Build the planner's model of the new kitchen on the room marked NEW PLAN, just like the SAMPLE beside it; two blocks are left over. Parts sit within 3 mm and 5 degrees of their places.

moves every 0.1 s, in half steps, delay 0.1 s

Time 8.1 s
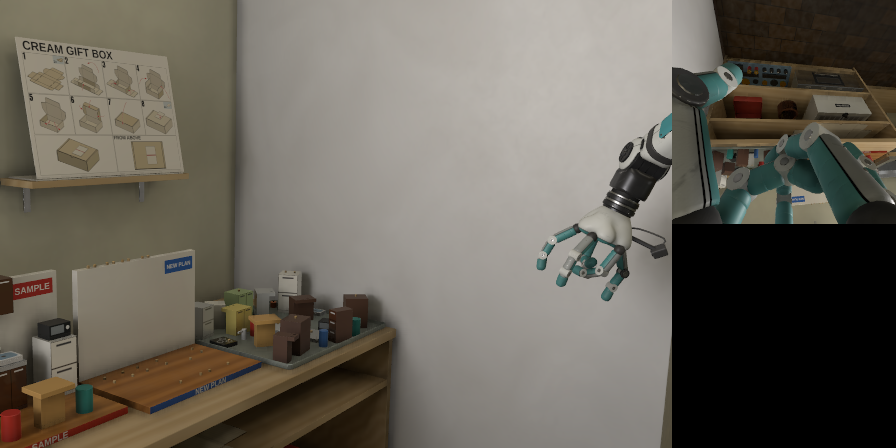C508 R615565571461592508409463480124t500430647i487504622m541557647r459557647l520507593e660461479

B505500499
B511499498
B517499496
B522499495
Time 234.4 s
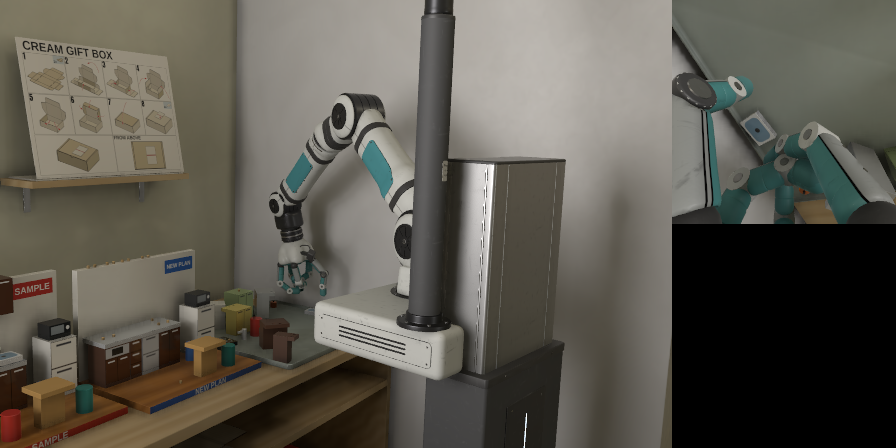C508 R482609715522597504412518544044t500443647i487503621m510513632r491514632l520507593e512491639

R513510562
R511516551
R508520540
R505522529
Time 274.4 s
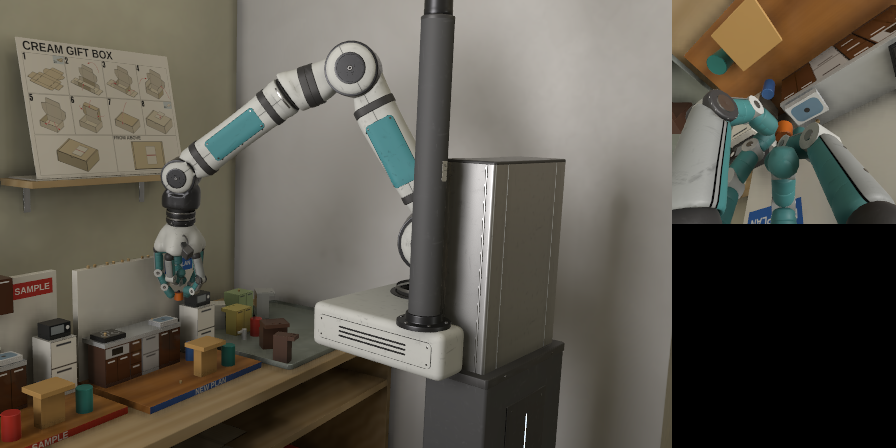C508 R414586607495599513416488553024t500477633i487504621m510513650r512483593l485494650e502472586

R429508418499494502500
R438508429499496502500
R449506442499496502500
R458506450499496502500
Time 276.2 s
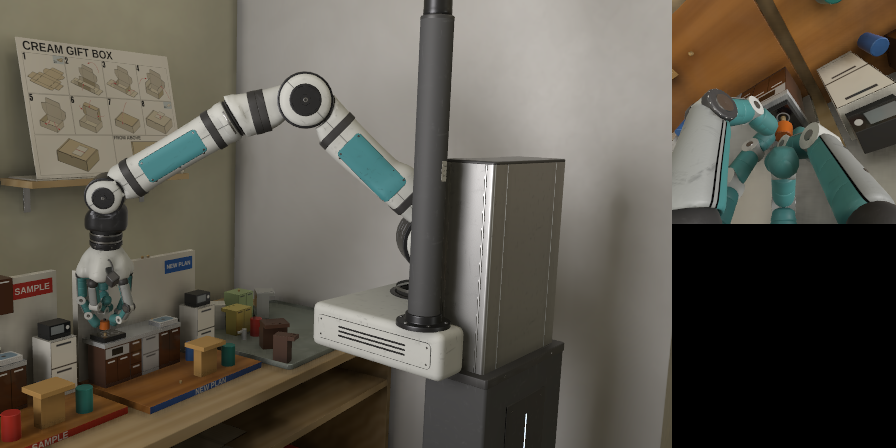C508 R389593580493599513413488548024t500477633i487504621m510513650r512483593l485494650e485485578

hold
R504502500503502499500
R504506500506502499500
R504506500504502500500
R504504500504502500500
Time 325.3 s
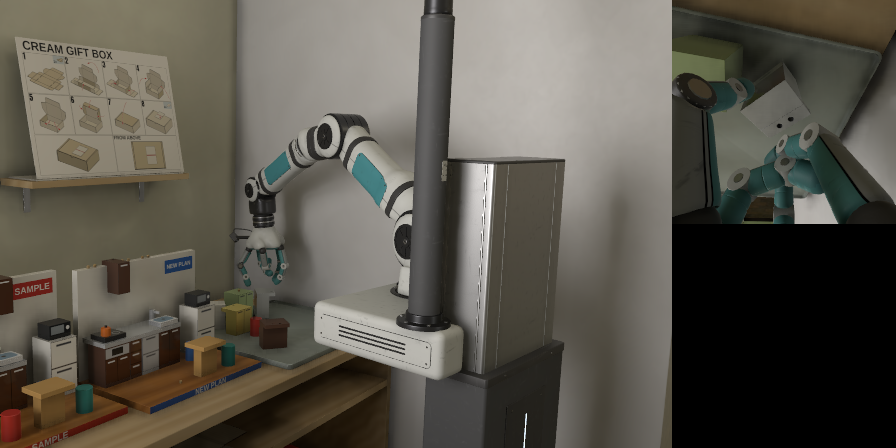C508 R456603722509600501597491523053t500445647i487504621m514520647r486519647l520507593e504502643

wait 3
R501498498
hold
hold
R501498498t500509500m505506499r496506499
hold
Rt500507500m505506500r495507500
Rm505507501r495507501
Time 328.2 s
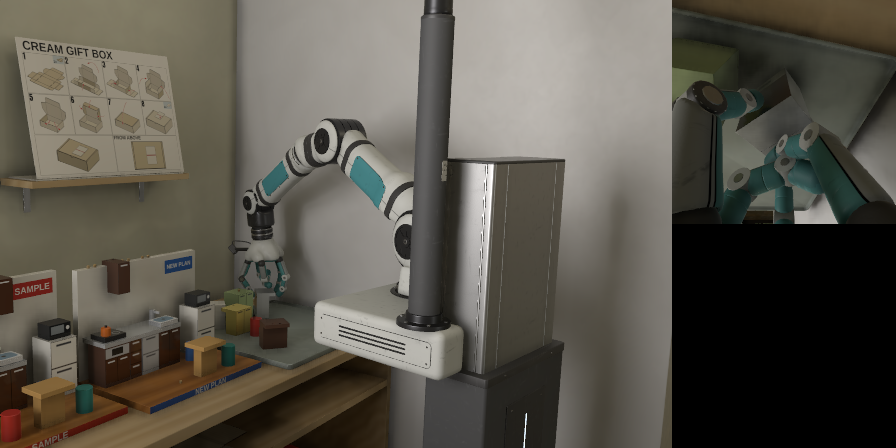C508 R456611721511599503597489523052t500459647i487504621m518525648r482525648l520507593e502505644

Rt500505499m495493497r504494498
Rt500507498m493490496r505491497
Rt500510497m492489496r506490497
Rt500513496m493489495r506489496
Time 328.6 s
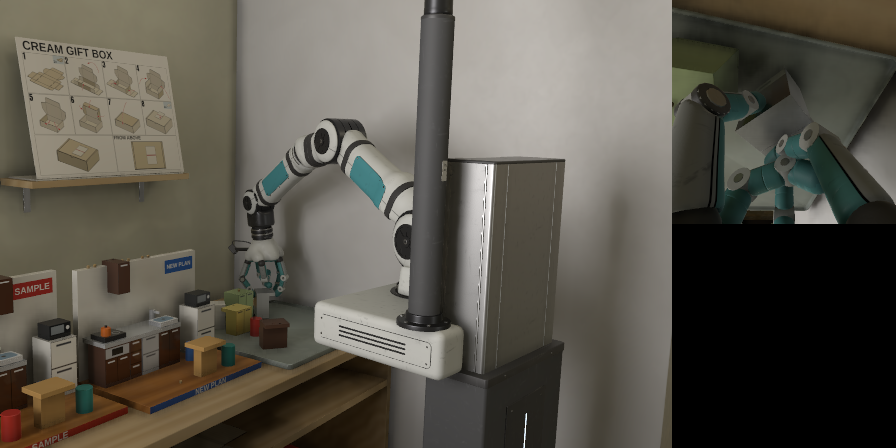C508 R456611721511599503597489523047t500459647i487504621m516522647r485522647l520507593e502505644

Rt500516495m493488495r506489496
Rt500518493m494488494r506488494
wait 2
R501482498
R501466498
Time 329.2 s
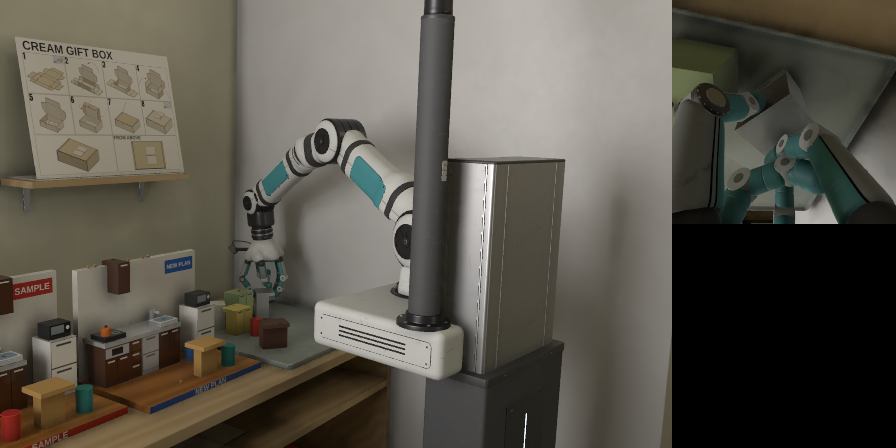C508 R456611721511599503597489523044t500460647i487504621m514521647r486521647l520507593e502505644

R501450498499498502500
R500442496499492502500
R499430494499488502500
R496422491497484501500
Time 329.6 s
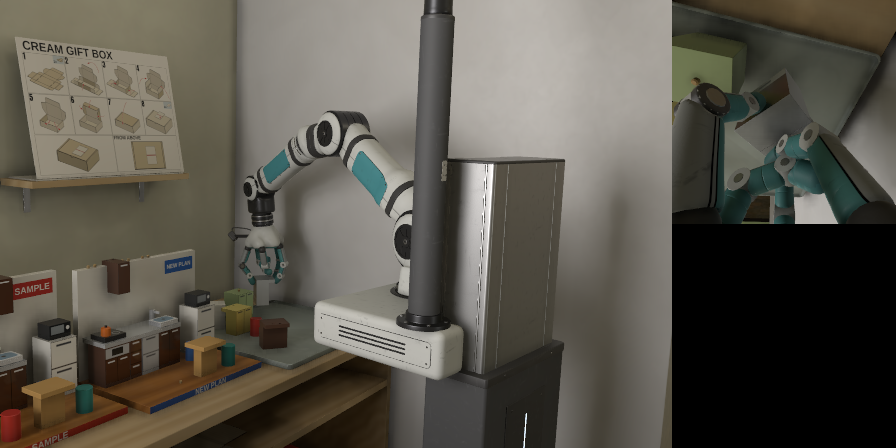C508 R455598721510600503596490528044t500460647i487504621m514521647r486521647l520507593e504499641

R493410489497478501500
R489402479499474502500
R483402463499470502500
R473410445497468501500
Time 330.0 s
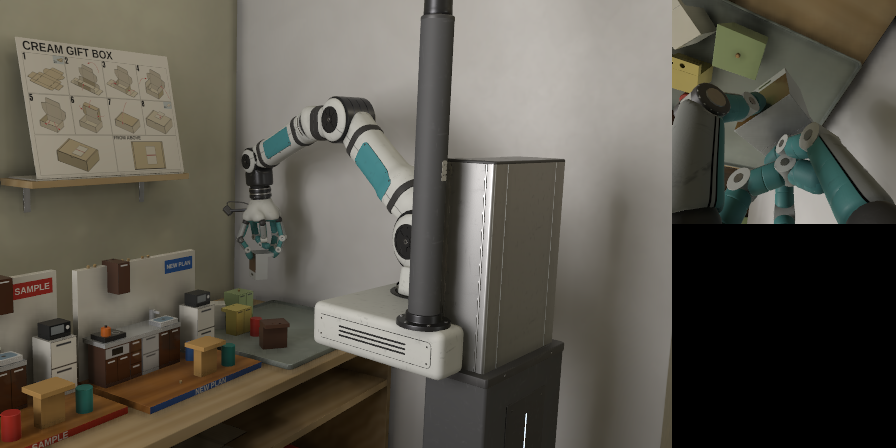C508 R453580717508600503590491543044t500460647i487504621m514521647r486521647l520507593e506493637

R459422425497464501500
R452434411498458503500
R448444397498454503500
R447452392496452502500
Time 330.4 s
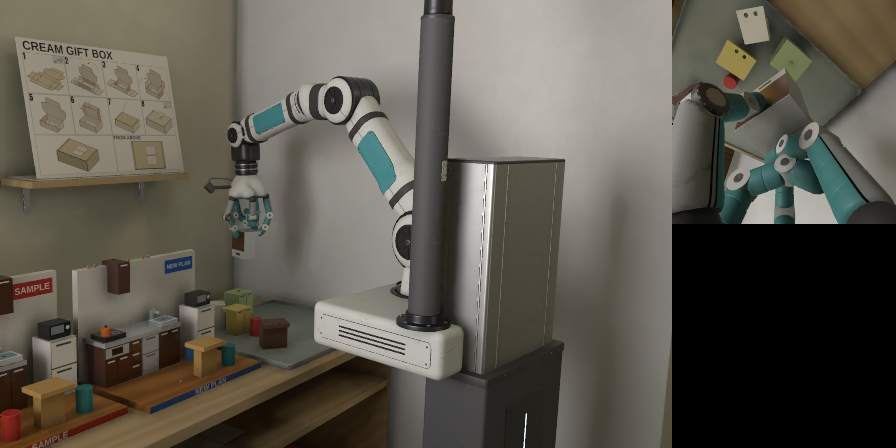C508 R443565701506600504573493567044t500460647i487504621m514521647r486521647l520507593e507483626

R444456390496452502500
R443456391498450503500
R444456392499448502500
R445456391499448502500
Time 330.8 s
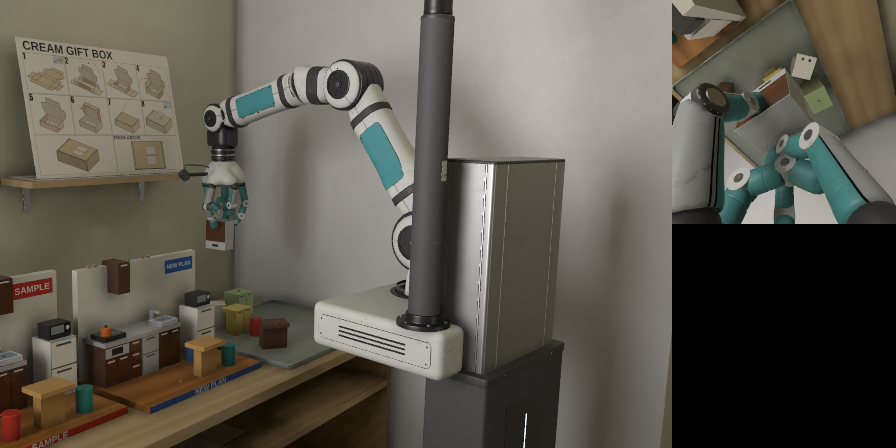C508 R429554674502600505539495592044t500460647i487504621m514521647r486521647l520507593e508474610

R444460390498448503500
R444466390498446503500
R445472388501446503500
R446476386501448503500
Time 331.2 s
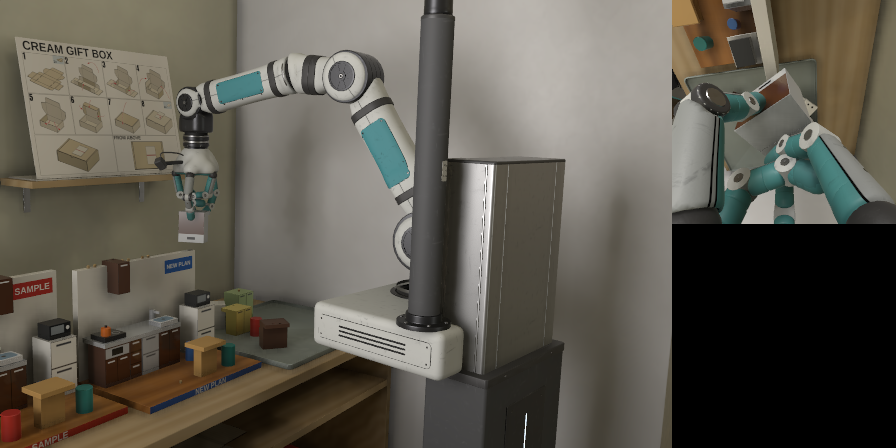C508 R417548653499600505504495600044t500460647i487504621m514521647r486521647l520507593e508472603

R447482385501448503500
R446488386502448501500
R444490385502450501500
R445492384501452503500
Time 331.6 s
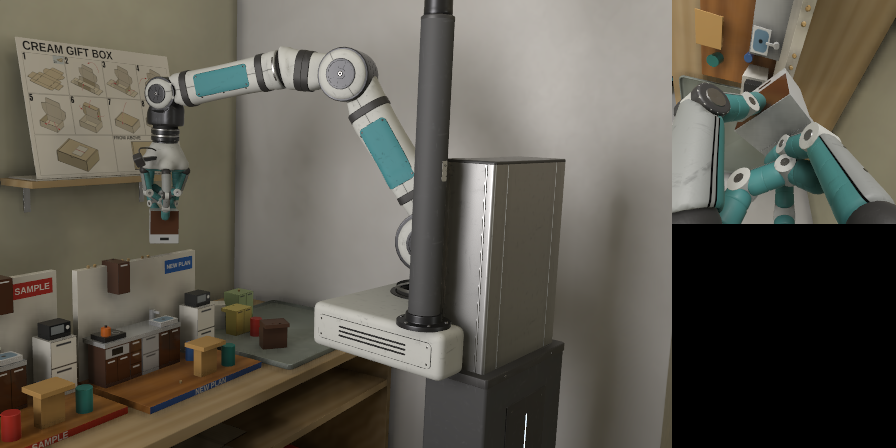C508 R403544624496600506461493592044t500460647i487504621m514521647r486521647l520507593e503472593

R445492384502454504500
R447494385503458502500
R446500389503462502500
R450508398502466501500
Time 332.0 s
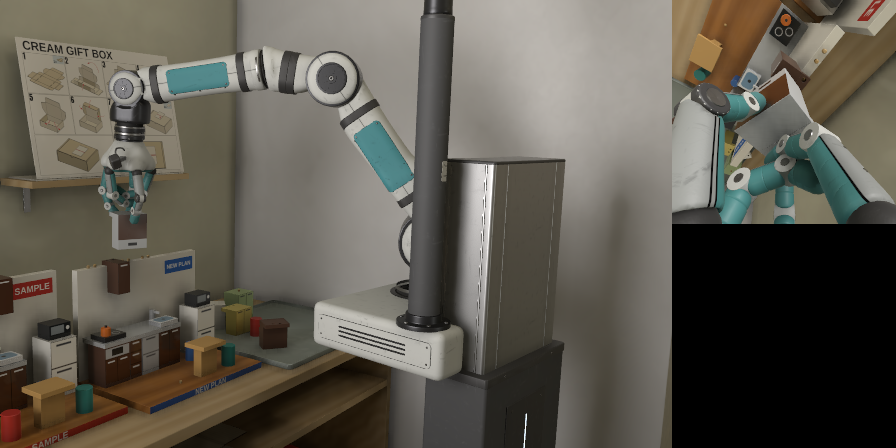C508 R391544602493600507437490577044t500460647i487504621m514521647r486521647l520507593e499474588

R459522423502472501500
R470538450501478503500
R484548481499482502500
R493552500499486502500
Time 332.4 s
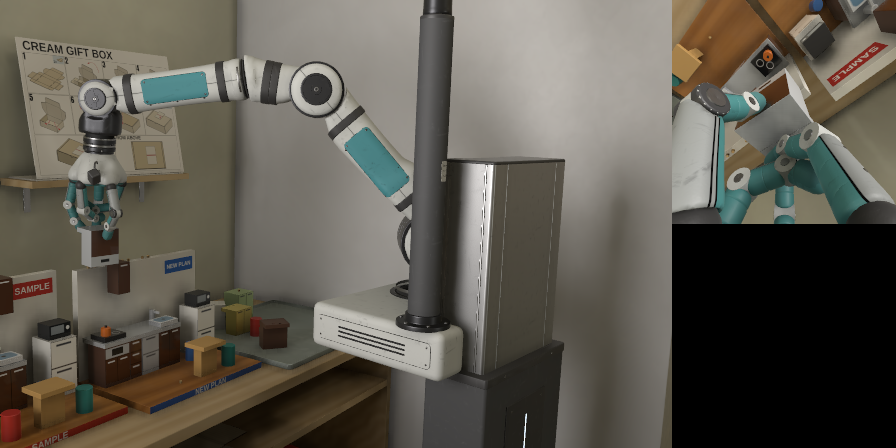C508 R382551587491599507423489562044t500460647i487504621m514521647r486521647l520507593e491480582

R498548511502490501500
R501542510502492501500
R501534506500494500500
R502526504500496500500
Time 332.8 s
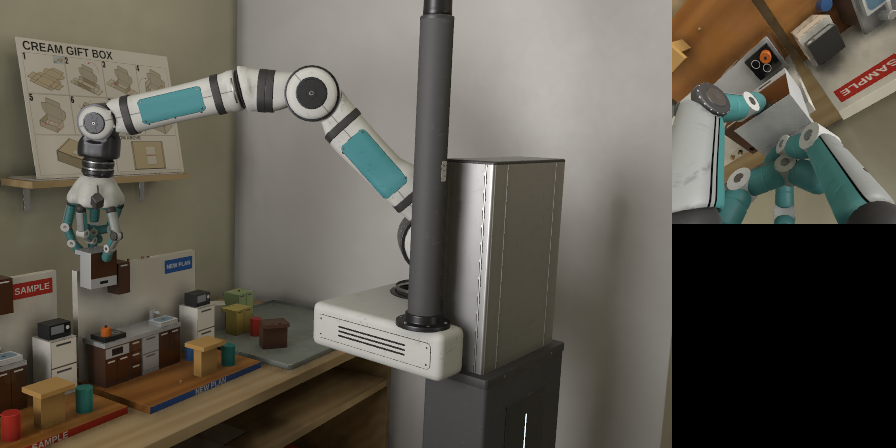C508 R381561589490599507418488556044t500460647i487504621m514521647r486521647l520507593e489482582

R503514502
hold
hold
R503496499
hold
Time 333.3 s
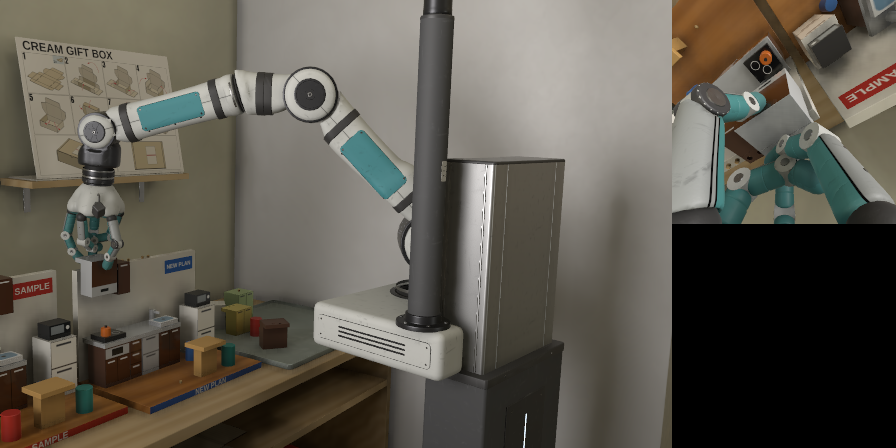C508 R381564589490599507417488555044t500460647i487504621m514521647r486521647l520507593e488482583

R502500504498500499500
R501504510
R501506510499500497500
R501506506499500497500
R502504504
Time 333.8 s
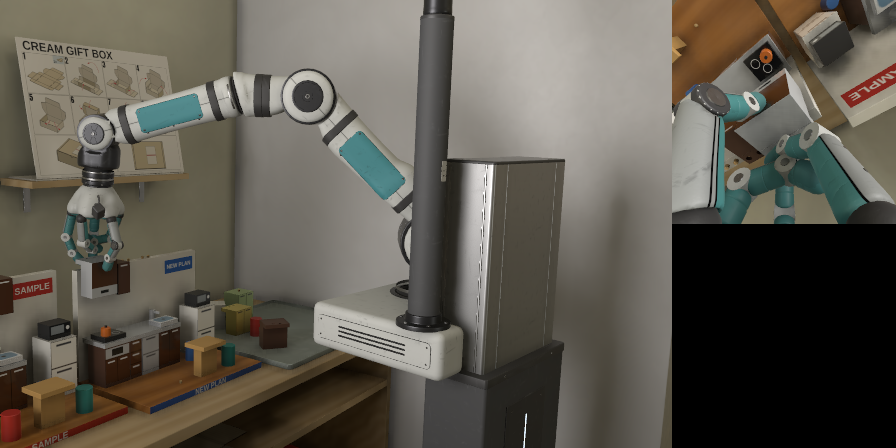C508 R381566590492599506417490555044t500460647i487504621m514521647r486521647l520507593e487483583

R503504502
R504506500
R503506499
R503504499
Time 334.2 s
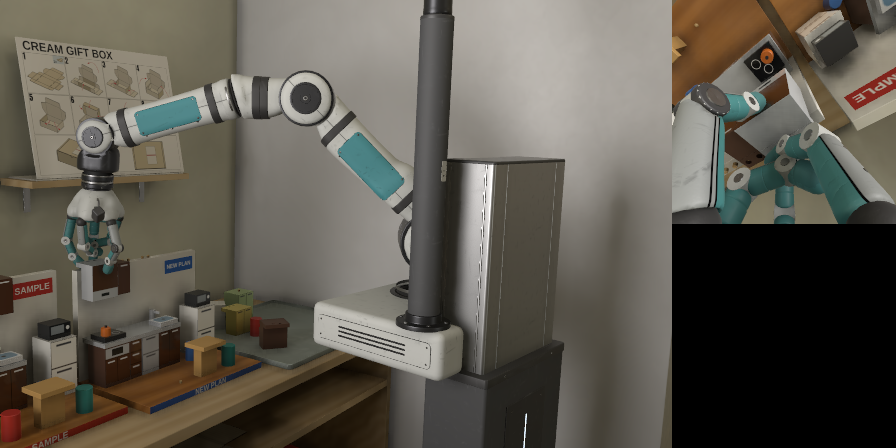C508 R381567591492600506417490555044t500460647i487504621m514521647r486521647l520507593e486484584

Rt500503500m502498499r499499499
Rt500505500r499498498
Rt500506500m503497498r499497497
Rt500494500m506504499r495504499
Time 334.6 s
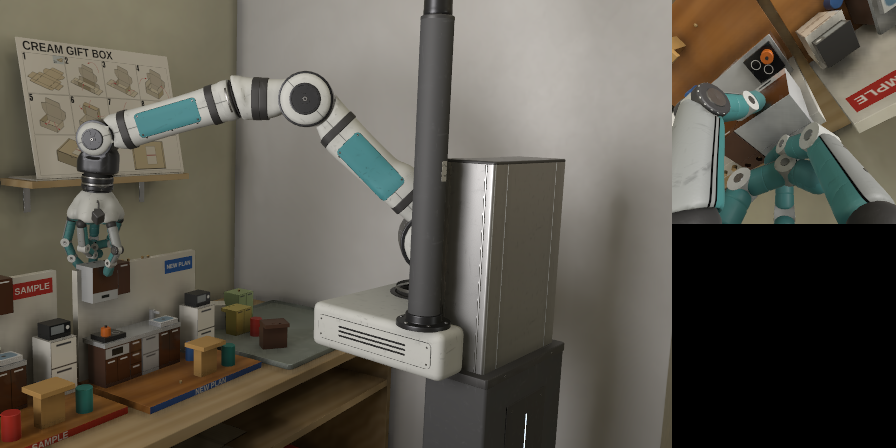C508 R381568591492600506417491555047t500459648i487504621m515522647r485522647l520507593e486484584

Rt500487499m506504499r494505499
Rt500485497m505505498r494507500
Rt500490498m504507500r497505501
Rt500501500m501504501r499502501
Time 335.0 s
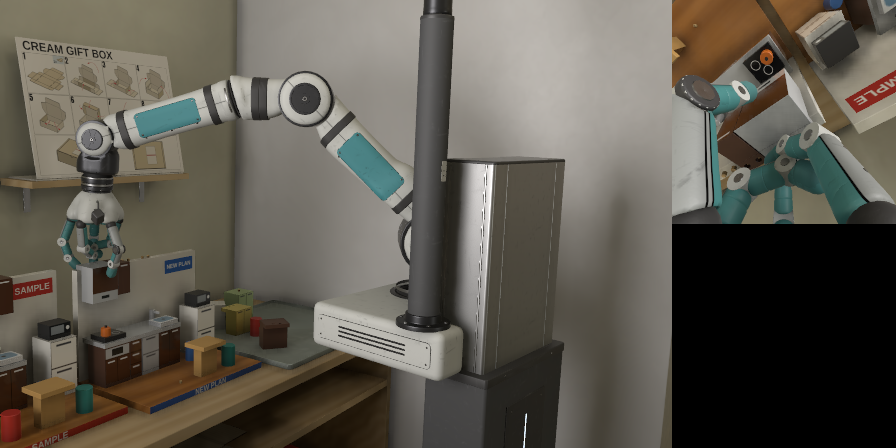C508 R381568591492600506417490555064t500446646i487504621m520526645r479527646l520507593e486484584

Rt500505501m500502501
Rt500506501r501499500
Rm499499500
hold
